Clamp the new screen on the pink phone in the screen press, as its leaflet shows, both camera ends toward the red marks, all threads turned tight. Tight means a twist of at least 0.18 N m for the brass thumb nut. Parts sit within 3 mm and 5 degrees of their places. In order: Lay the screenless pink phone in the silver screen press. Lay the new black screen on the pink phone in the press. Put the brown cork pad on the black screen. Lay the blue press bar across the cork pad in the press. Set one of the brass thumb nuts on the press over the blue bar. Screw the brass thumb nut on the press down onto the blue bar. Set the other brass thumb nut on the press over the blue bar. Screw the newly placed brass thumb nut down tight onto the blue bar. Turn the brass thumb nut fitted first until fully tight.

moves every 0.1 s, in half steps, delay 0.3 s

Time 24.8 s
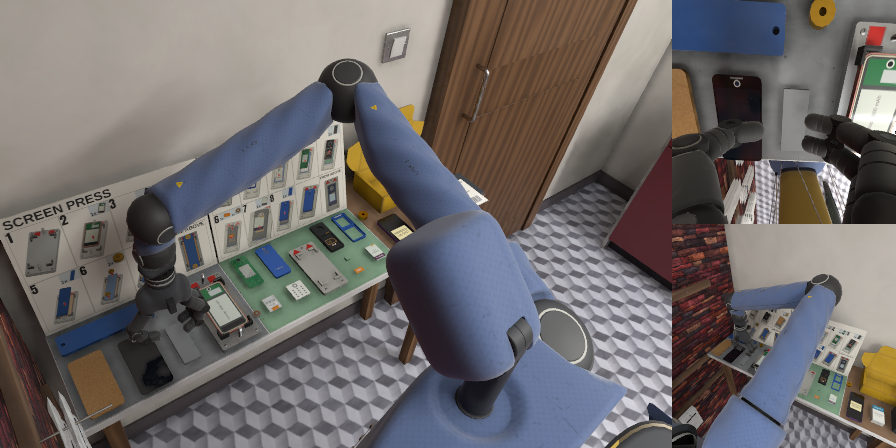C543 R434749429499600500581501559045t500465659i515533660m485533660e521622481

R561508561
R541514538
R520514517501498498500
R505508504
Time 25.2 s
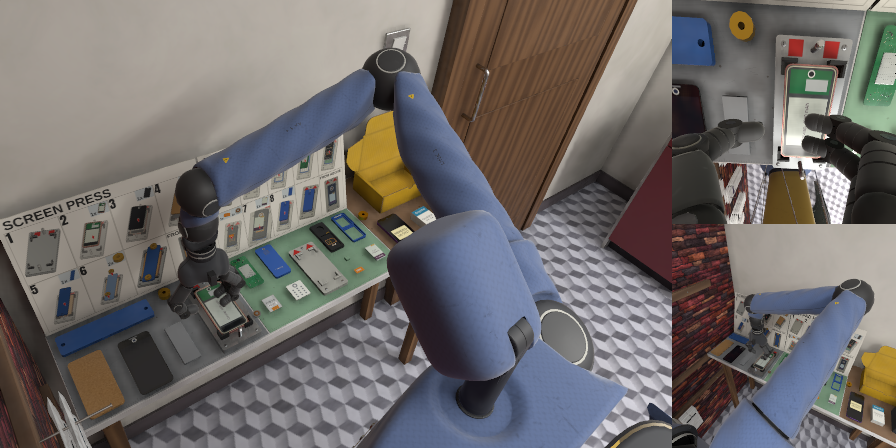C543 R449749446499600500581501559045t500465659i515533660m485533660e540622491

hold
R500500497
hold
hold
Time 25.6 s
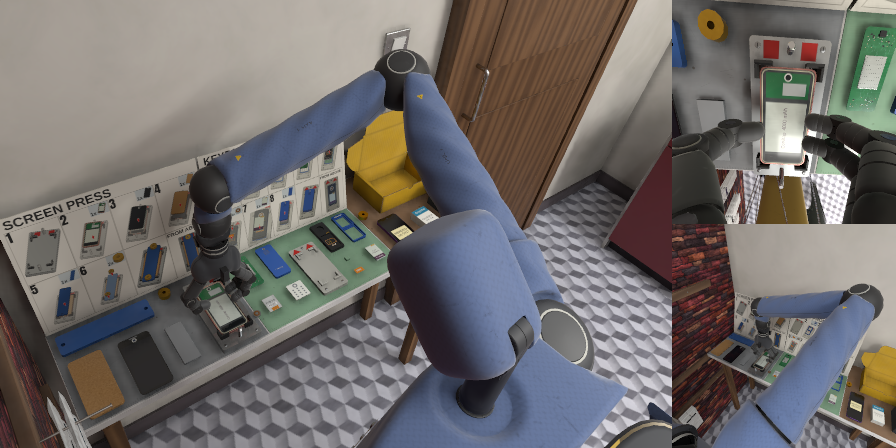C543 R452751448499600500580500560045t500465659i515533660m485533660e543623492

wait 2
R500478494500500503500t500496506i500506507m500506507
R495462490503500508500t500494507
R487462481512500526500i500506507m500506507
R478474467517500541500
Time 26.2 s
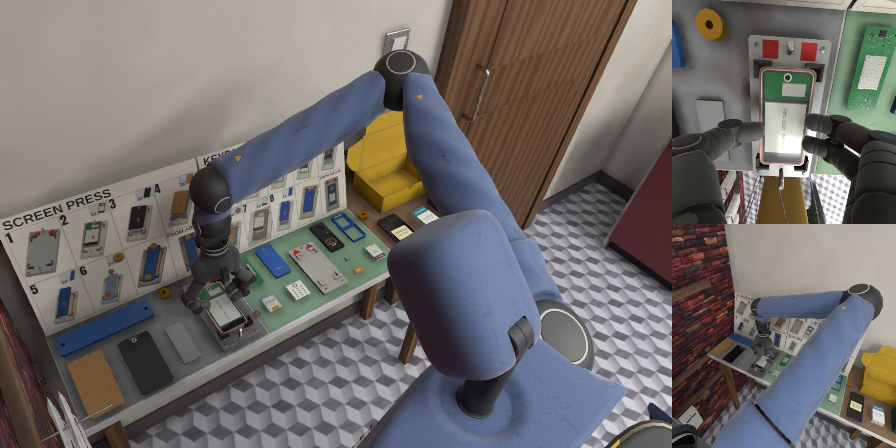C543 R452750448499600500580501560047t500465660i515534662m485534662e543623492

R472482457520500553500t500499501e536504513
R463486449521500555500t500498501e512516508
R445490433519500548500t500500501e470522498
R428496418514500539500t500501500e423520478
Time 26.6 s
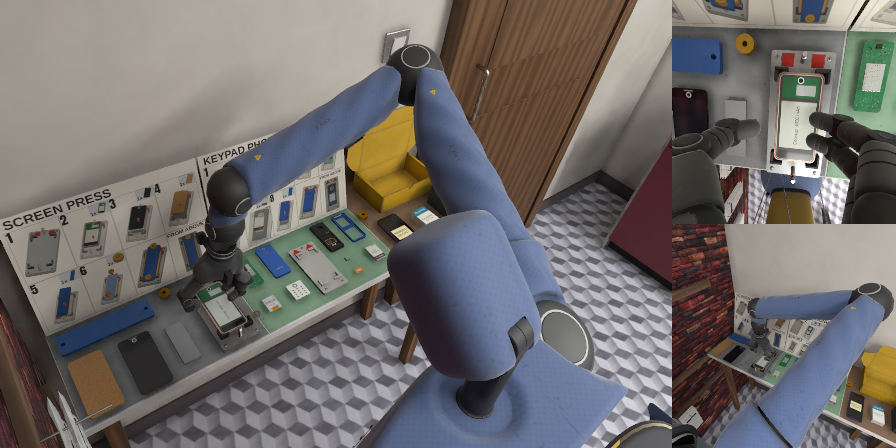C543 R447744443473596511578515561059t500459666i515541668m485540668e550620494

R417506409505500515500t500501500
R415512409497502495500t500499500
R423518424488502471500t500499500
R438522440481500454500
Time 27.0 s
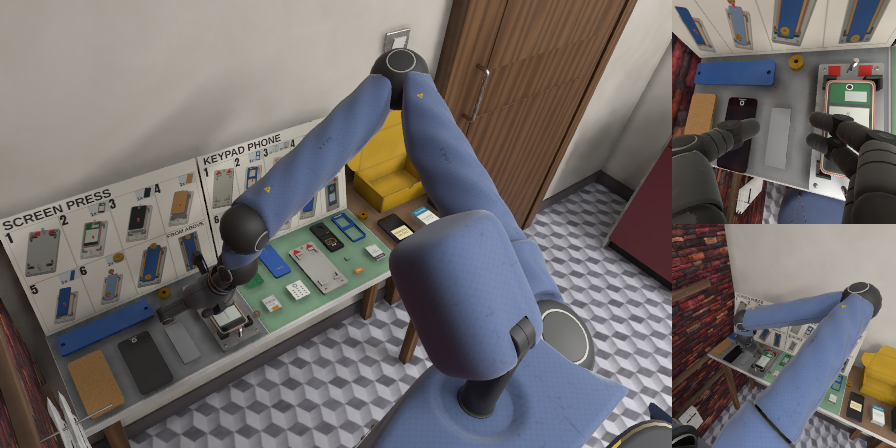C543 R433743428451585519573528563059t500459667i515541669m485540669e535622488

R452520455480500447500
R458518463478500449500
R468512472483500459500
R480510480488500471500
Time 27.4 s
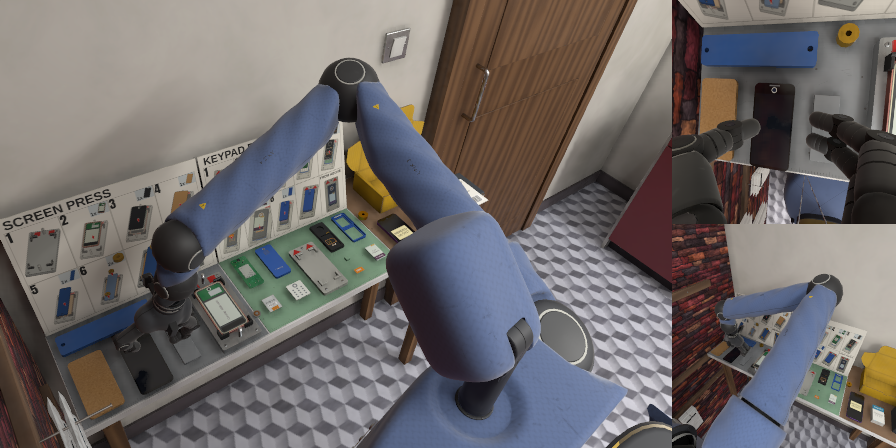C543 R420748415477597510579513560059t500459667i515540669m485540669e512624475

R491504489495500485500
R497502495
hold
hold
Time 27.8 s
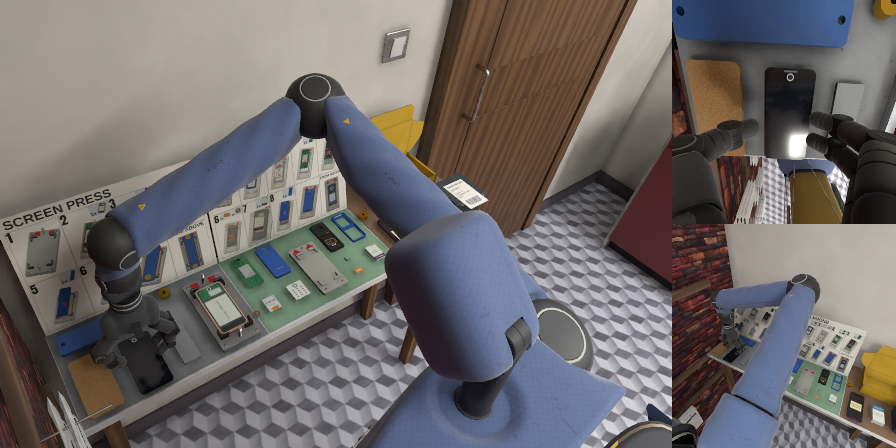C543 R416751410500600500581500559059t500459667i515540669m485540669e501627467

hold
R504506501
R507514504
R507520504e502512507
R503522500e497512503
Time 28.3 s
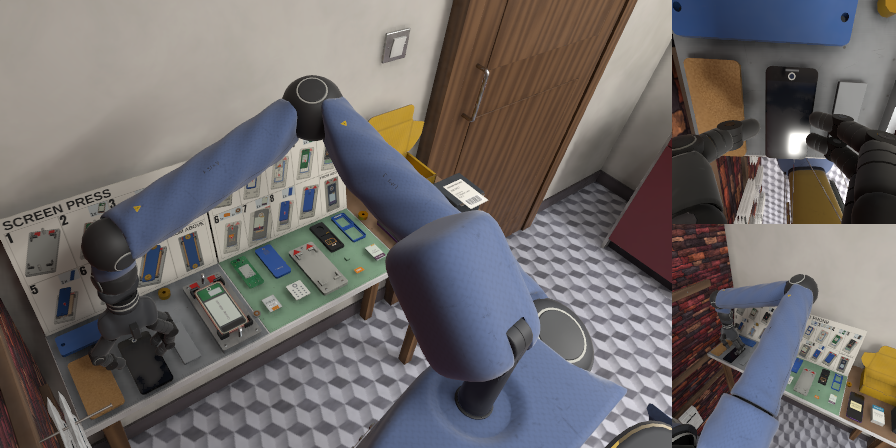C543 R416751410500600500581500559059t500459667i515540669m485540669e500628467

R500522497
R500518497
R500510497
Ri500495494m500495494
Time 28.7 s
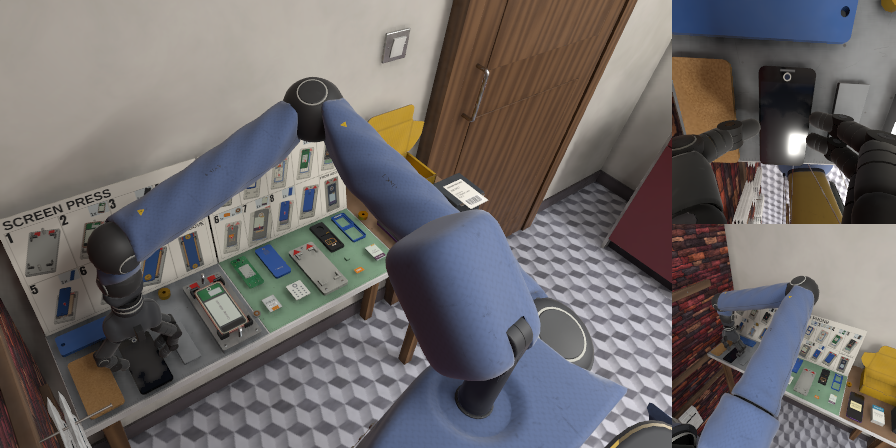C543 R417756411500600500581500559059t500459667i515540669m485540669e500630468

Ri500495493m500494493
Ri500494493m500494493
Rt500504500i500499502m500499502
Rt500507499i500498504m500498504
